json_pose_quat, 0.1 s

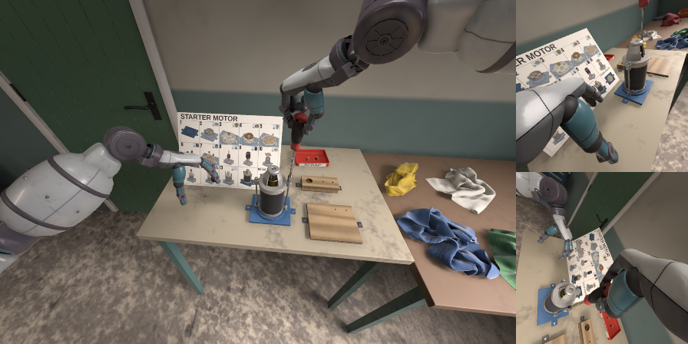R 646 -54 365, 14 -7 -99, 64 76 4, 12, tips 17 37 152, 23 81 154, 9 56 79. L 617 245 126, -18 -25 -95, -81 58 0, 111, tips 21 8 153, 34 -123 155, 9 -124 154. Base. Camera 205 8 610, 73 7 -68, 9 -100 0
{"right": {"position": [0.646, -0.054, 0.365], "rotation": [0.079, 0.343, 0.936, -0.009], "gripper": 0.012, "thumb": [0.017, 0.037, 0.152], "index": [0.023, 0.081, 0.154], "middle": [0.009, 0.056, 0.079]}, "left": {"position": [0.617, 0.245, 0.126], "rotation": [0.139, 0.452, -0.878, 0.070], "gripper": 0.111, "thumb": [0.021, 0.008, 0.153], "index": [0.034, -0.123, 0.155], "middle": [0.009, -0.124, 0.154]}, "base": [0.000, 0.000, 0.000]}

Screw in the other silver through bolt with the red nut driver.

{"right": {"position": [0.648, -0.055, 0.364], "rotation": [0.082, 0.493, 0.866, -0.024], "gripper": 0.000, "thumb": [0.026, 0.078, 0.134], "index": [0.031, 0.040, 0.136]}, "left": {"position": [0.618, 0.244, 0.126], "thumb": [0.021, 0.007, 0.153], "index": [0.033, -0.124, 0.155]}}
